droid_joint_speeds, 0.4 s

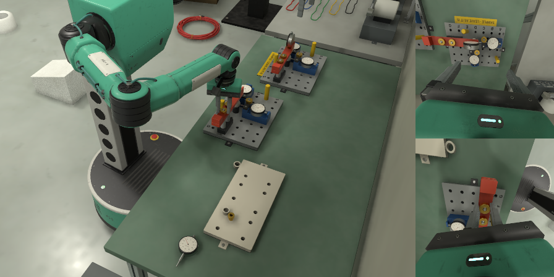R joints 96 28 -98 111 -87 84 150, 503 -57 124, 0 0 -100, -92 -39 0, 25. L joints 104 71 -87 94 96 -106 23, 551 502 272, 0 0 -100, 0 100 0, 110. Torso joints 601. Base. Camera 1019 -975 1028, -38 60 -71, 85 53 0

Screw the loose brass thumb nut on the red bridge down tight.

[-0.01, 0.01, 0.01, -0.01, 0.01, -0.01, 0.01, 0.64, 0.00, 0.00, 0.00, 0.00, 0.00, 0.00, 0.00, 0.00, 0.000, 0.000, 0.000, 0.000]
